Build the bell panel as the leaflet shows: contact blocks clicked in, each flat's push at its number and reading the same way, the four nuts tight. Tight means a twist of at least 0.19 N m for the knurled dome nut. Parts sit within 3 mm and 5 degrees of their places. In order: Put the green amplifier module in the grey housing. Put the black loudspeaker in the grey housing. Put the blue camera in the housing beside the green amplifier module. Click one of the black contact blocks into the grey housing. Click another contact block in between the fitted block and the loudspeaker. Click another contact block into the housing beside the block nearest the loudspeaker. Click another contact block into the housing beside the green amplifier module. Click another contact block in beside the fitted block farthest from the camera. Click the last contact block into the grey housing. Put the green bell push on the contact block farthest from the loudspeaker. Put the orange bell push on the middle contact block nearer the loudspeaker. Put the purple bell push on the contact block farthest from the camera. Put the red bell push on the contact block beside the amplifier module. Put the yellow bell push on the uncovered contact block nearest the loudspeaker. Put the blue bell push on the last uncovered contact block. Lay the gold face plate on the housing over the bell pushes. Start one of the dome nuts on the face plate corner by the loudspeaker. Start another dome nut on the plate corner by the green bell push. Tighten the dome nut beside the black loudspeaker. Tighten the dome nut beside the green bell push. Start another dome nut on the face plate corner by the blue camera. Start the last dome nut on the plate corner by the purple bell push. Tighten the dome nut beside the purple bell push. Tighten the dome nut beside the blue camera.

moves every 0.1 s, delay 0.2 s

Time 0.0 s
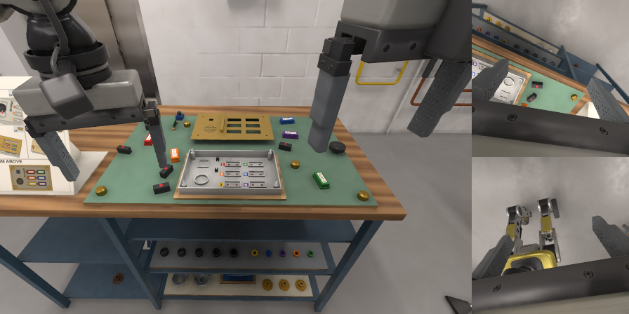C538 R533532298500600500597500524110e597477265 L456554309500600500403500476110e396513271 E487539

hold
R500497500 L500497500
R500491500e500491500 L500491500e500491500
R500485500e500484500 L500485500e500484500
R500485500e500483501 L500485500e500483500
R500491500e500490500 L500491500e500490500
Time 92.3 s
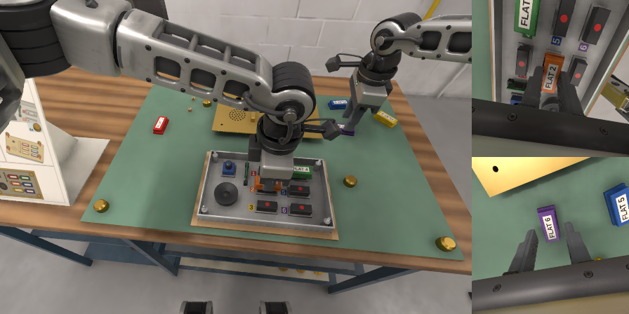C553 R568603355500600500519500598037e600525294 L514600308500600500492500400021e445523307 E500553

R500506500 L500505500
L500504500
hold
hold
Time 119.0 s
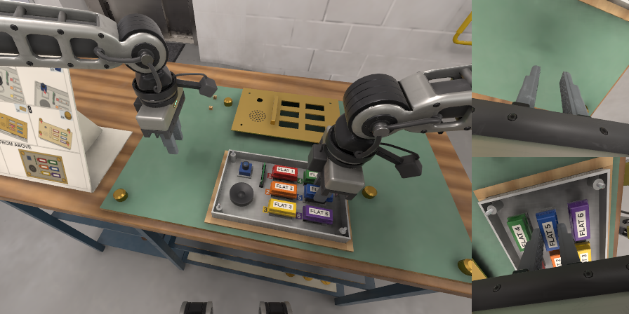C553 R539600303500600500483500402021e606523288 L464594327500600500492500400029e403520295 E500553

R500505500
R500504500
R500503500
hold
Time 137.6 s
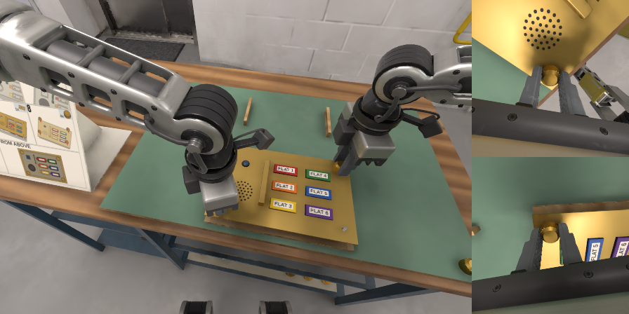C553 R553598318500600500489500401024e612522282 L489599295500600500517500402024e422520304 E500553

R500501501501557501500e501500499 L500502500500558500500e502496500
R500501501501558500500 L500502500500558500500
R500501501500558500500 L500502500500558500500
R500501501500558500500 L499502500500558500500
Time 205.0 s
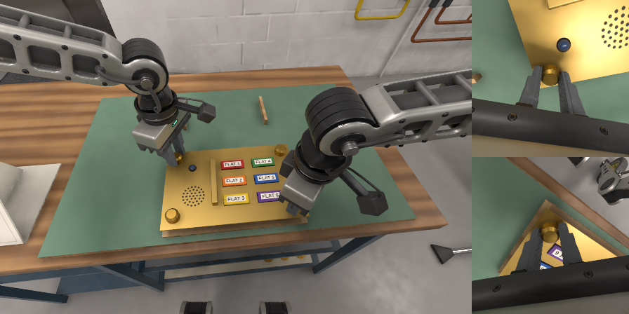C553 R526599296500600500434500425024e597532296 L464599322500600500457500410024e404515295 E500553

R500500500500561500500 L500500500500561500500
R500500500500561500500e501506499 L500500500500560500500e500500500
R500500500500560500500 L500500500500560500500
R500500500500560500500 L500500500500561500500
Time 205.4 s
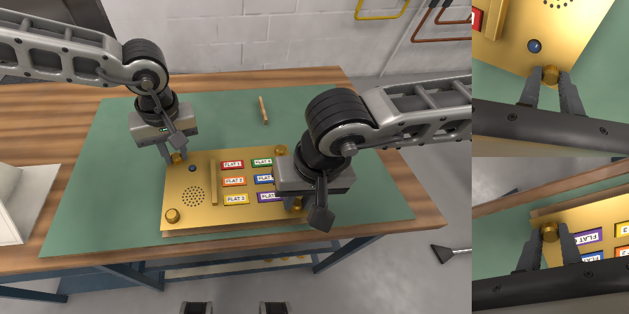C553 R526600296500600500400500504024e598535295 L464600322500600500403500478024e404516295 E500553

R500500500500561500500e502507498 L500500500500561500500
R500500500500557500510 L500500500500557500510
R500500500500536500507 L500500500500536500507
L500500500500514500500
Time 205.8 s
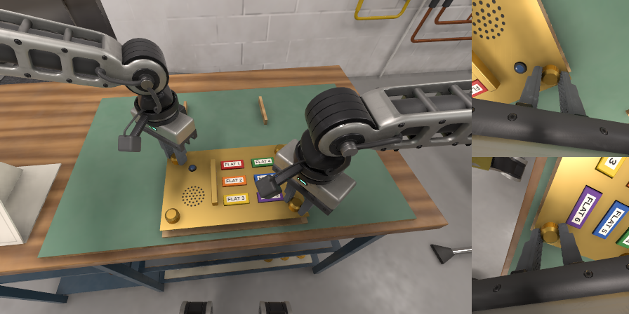C553 R526600296500600500440500580024e598538295 L464600322500600500421500561024e403517295 E500553

hold
hold
R500500500500500500500
hold
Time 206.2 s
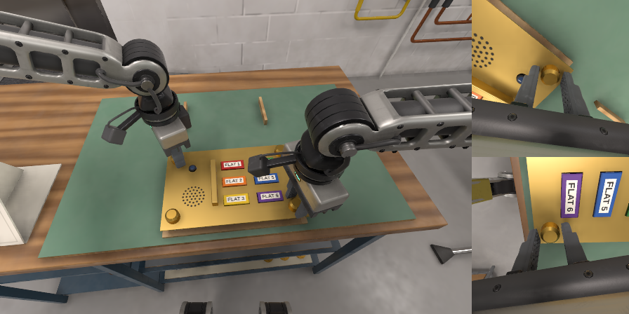C553 R526600296500600500468500595031e598539294 L464600322500600500445500584031e403518295 E500553

hold
R500500500500475500500 L500500500500475500500e501496500
R500500500500450500500 L500500500500451500500
R500500500500440500500e500490502 L500499500500441500500
R500500500500440500500 L500499500500440500500
R500500500500440500500 L500500500500439500500
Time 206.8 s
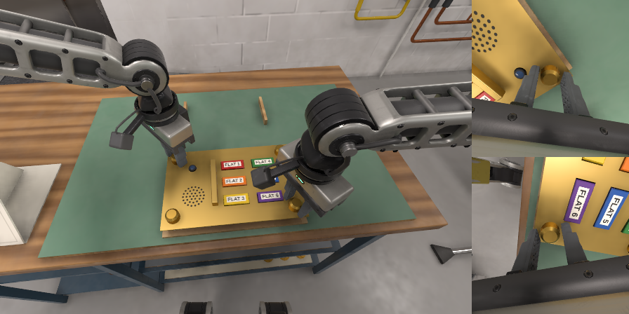C553 R526600296500600500437500578031e598538295 L464600322500600500420500560031e404517295 E500553

R500500500500440500500 L500500500500440500500e501497500
R500500500500439500500 L500500500500440500500
R500499500500439500500e498491502 L500500500500440500500
R500500500500439500500 L500501500500440500500e501496500
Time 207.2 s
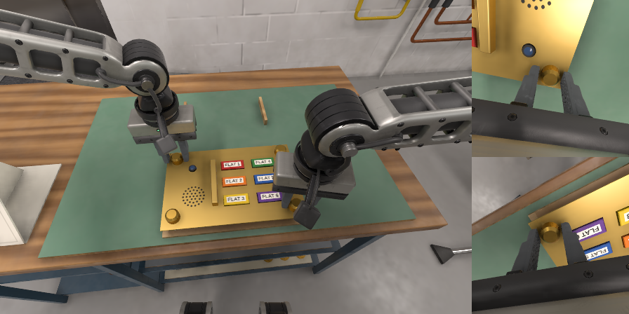C553 R526600296500600500400500501031e598535295 L464600322500600500403500476031e404516295 E500553

R500500500500440500500 L500500500500440500500
R500500500500440500500 L501499500500440500500
R500500500500439500500 L500500500500439500500
R500500500500439500500e499492501 L500500500501439500500e502496500
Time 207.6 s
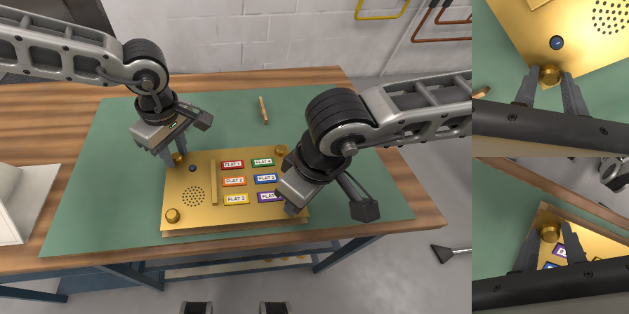C553 R526600296500600500436500423031e597531296 L464600322500600500457500410031e405515295 E500553

R500500499500440500500 L500500500501440500500
R500499500500440500500 L500500500500440500500
R500500500500439500500 L500500500500440500500e501496500
R500500500500439500500 L500500500500440500500
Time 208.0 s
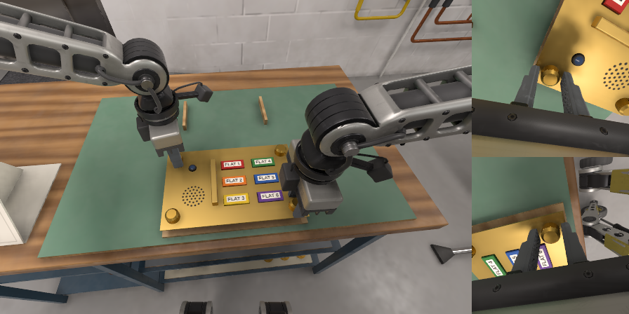C553 R526600296500600500520500402031e597529296 L464599322500600500543500410031e405513295 E500553

R500500500500440500500e499492501 L500500500500440500500
R500500500500440500500 L500500500500440500500e502494500
R500500500500439500500 L500500500500440500500
R500500500500439500500 L500500500500440500500
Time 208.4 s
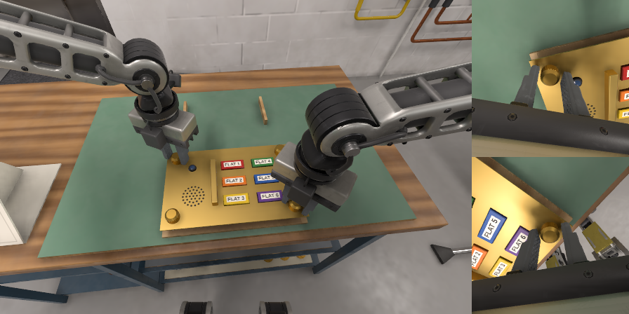C553 R526599296500600500589500454031e596526297 L464599322500600500597500476031e405512295 E500553

R500500500500440500500 L500501500500439500500
R500500501500440500500 L500500500500439500500e503494500
R500500500500443500469 L500499500500444500469
R500500500500464500500 L500499500500465500500
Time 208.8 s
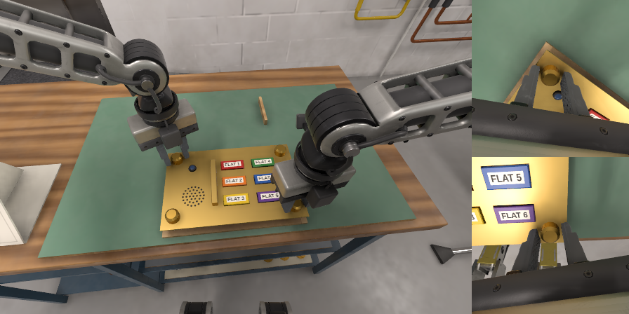C553 R526600296500600500592500540031e596524297 L464600322500600500580500560031e406511296 E500553

R500500500500487500500 L500500500500487500500
R500500500
hold
hold
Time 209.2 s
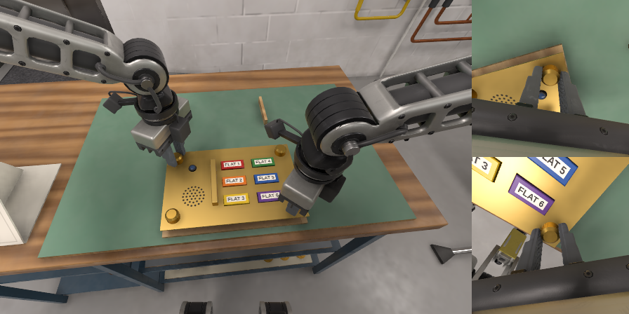C553 R526600296500600500558500581024e596523297 L464599322500600500538500593024e407509296 E500553

R500500500500524500500e500498500 L500500500500524500500
R500500500500548499500 L500500500500548500500
R500500500500558499500 L500500500500557500500
R500500500500559500500 L500500500500558500500e498502500
R500500500500560500500 L500500500500559500500
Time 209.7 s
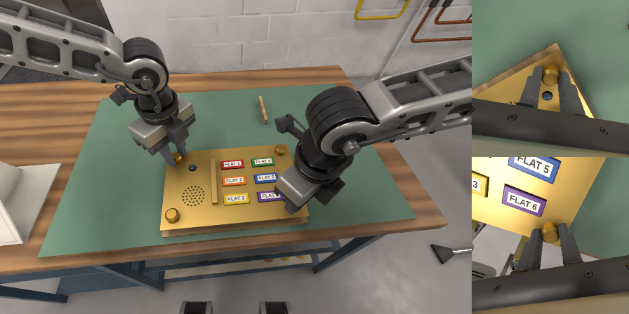C553 R526599296500600500582500557024e595523297 L464599322500600500567500575024e407510296 E500553

R500500500500560500500 L500500500500559500500
R500500500500559500500e501505499 L500500500500558500500
R500500500500559500500 L500500500500558500500
R500500500500559500500 L500500500500558500500e500501500
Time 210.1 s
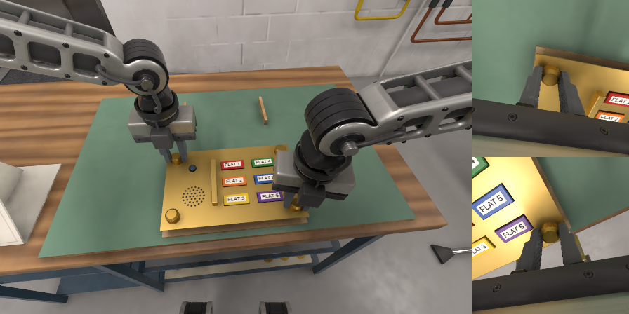C553 R526600296500600500597500474024e596526297 L464600322500600500600500499024e406512296 E500553

R500500500500559500500 L500500500500559500500
R500500500500560500500e500503500 L500500500500559500500
R500500500500560500500 L500500500500558500500
R500500500500559500500 L500500500500558500500e499502500
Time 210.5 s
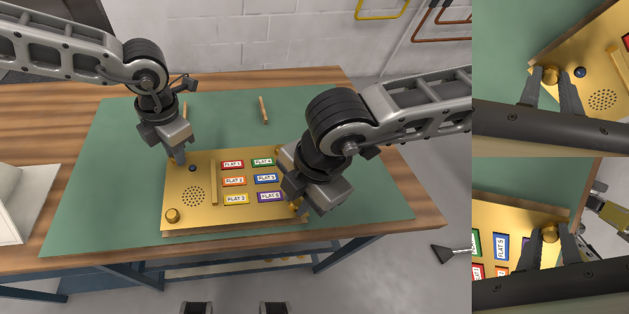C553 R526600296500600500543500410024e597529296 L464599322500600500564500424024e405513295 E500553

R500500500500559500500 L500500500500559500500
R500500500500559500500 L500500500500559500500
R500500500500560500500 L500500500500558500500e500501500
R500500500500560500500 L500500500500558500500
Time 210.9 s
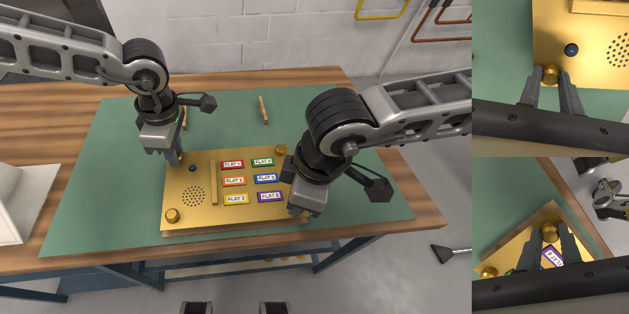C553 R526600296500600500458500409024e597530296 L464599322500600500484500401024e404515295 E500553

R500500500500559500500e501505499 L500500500500559500500
R500500500500559500500 L500500500500559500500
R500500500500560500500 L500500500500559500500
R500500500500560500500e501506499 L500500500500559500500
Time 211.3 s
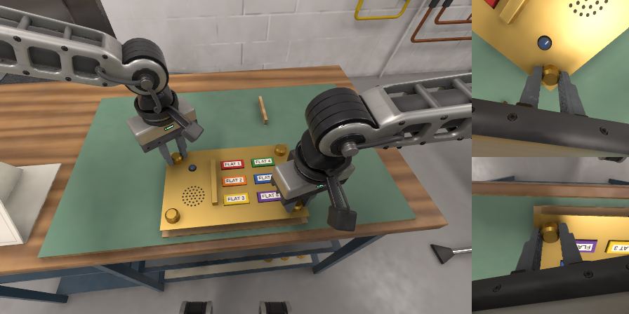C553 R526600296500600500404500473024e598534295 L464600322500600500415500447024e404515295 E500553

R500500500500556500500 L500500500500555500500
R500500500500537500500 L500500500500536500500e500499500
hold
R500500500
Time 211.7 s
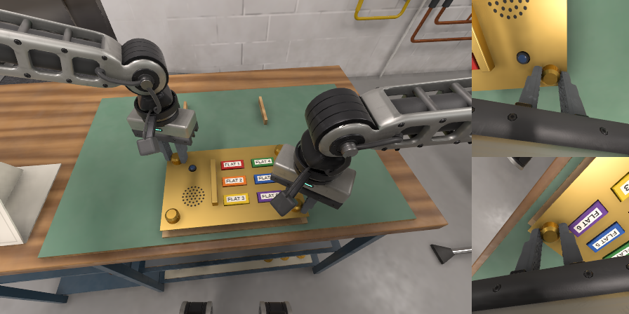C553 R526600296500600500416500554025e598536295 L464599322500600500404500527024e403517295 E500553

hold
R500500500500502500500 L500500500500503501500
R500500500500511500500 L500500500500512501500
R500500500500521500500 L500500500500521500500
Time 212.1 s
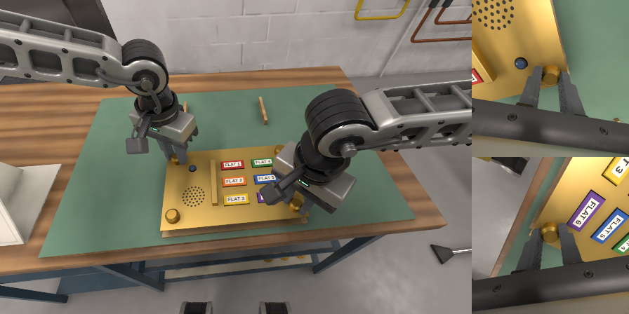C553 R526600296500600500424500564024e598537295 L464600322500600500408500539024e404517295 E500553

R500500500500526500500 L500500500500526500500
R500500500500525500500 L500500500500525500500
R500500500500516500500 L500500500500517500500
R500500500500507500500
